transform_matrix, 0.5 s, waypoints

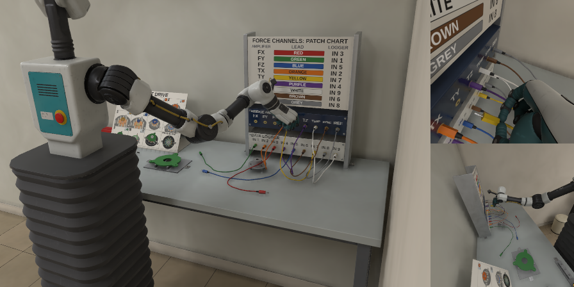R 583 -570 186, 40 8 -91, -1 -100 -9, 0, tips 17 35 106, 20 50 107, 6 45 63, -10 43 56, -22 42 51. Base. Camera -928 -956 736, 84 40 -36, 42 -91 -5
matrix: 0.916 -0.009 0.400 0.583 -0.043 -0.996 0.075 -0.570 0.398 -0.086 -0.913 0.186; gripper: 0.000; thumb: 0.017 0.035 0.106; index: 0.020 0.050 0.107; middle: 0.006 0.045 0.063; ring: -0.010 0.043 0.056; little: -0.022 0.042 0.051
base: 0.000 0.000 0.000

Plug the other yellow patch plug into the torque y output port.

matrix: 0.914 -0.044 0.404 0.612 -0.072 -0.996 0.055 -0.579 0.400 -0.079 -0.913 0.151; gripper: 0.001; thumb: 0.018 0.042 0.102; index: 0.021 0.043 0.103; middle: 0.006 0.044 0.063; ring: -0.011 0.043 0.055; little: -0.021 0.041 0.051
